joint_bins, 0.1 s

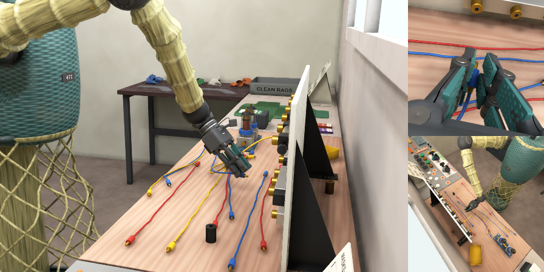R joints 109 4 42 107 48 62 -48, 770 66 83, 70 -10 -71, -14 -99 0, 13. Torso joints 712. Camera 1089 -1113 527, -34 90 -27, 94 35 0

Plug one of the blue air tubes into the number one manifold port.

127 131 126 122 122 115 117 0 128
